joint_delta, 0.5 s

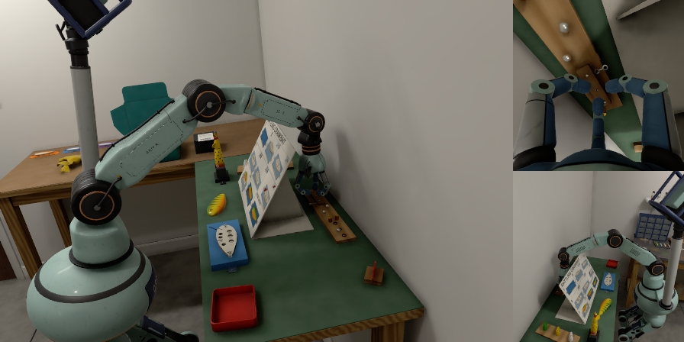R joints -11 44 65 -2 61 -109, 606 125 44, 2 0 -100, -51 86 -1, 24, tips 0 -21 132, 17 10 133, -17 10 133. Torso joints 242. Base. Camera 238 -937 625, 15 91 -40, 97 -21 -10

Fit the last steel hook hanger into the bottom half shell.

R509476555503482445493t500504501i497498500m503498500
